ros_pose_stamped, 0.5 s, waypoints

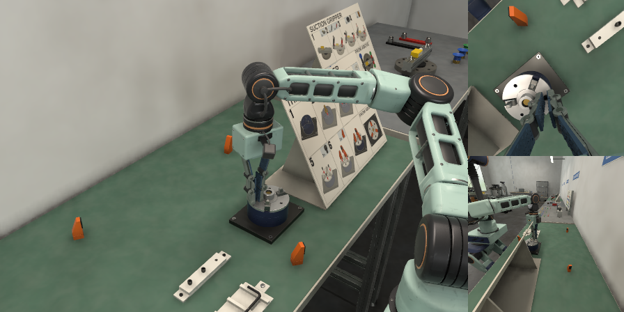R 465 -74 934, 0 1 -100, 39 92 1, 8. Base. Camera -5 614 1573, 51 -67 -54, -79 -61 0
pose: {position: {x: 0.4650, y: -0.0742, z: 0.9343}, orientation: {x: -0.200, y: -0.980, z: -0.004, w: 0.000}}
gripper: {position: 0.0081}
base: {forward: 0.0000, left: 0.0000, turn_left: 0.000}

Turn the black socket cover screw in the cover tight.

pose: {position: {x: 0.4644, y: -0.0749, z: 0.9342}, orientation: {x: -0.685, y: -0.728, z: -0.001, w: 0.001}}
gripper: {position: 0.0000}
base: {forward: 0.0001, left: -0.0001, turn_left: 0.000}
